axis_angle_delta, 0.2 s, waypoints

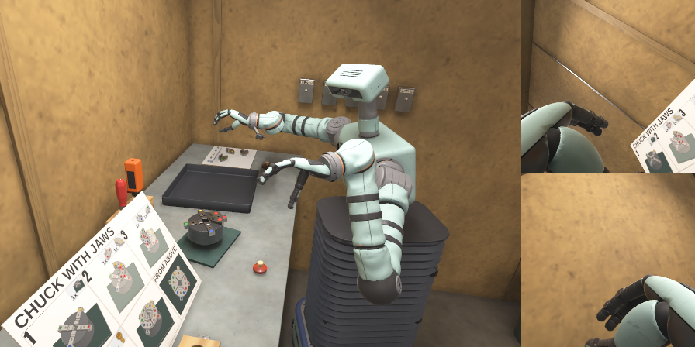R 592 -174 294, 81 -11 -58, 58 -2 81, 20, tips 13 23 105, 18 56 106, 3 55 105. L 439 441 341, 63 32 -71, -69 -17 -70, 81, tips 13 10 103, 18 -89 104, 3 -90 105. Base. Camera 532 1086 678, -8 -91 -41, -100 6 6

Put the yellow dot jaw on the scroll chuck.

right position: 0.0 -5.7 1.8; rotation: 0.76 -0.23 -0.60 6.6; gripper: 2.1; thumb: 0.0 0.0 0.0; index: 0.0 0.0 0.0; middle: 0.0 0.1 0.0
left position: 0.0 0.0 0.0; rotation: 0.22 0.45 0.86 0.1; thumb: 0.0 0.0 0.0; index: 0.0 0.0 0.0; middle: 0.0 0.0 0.0
base: 0.0 0.0 0.0
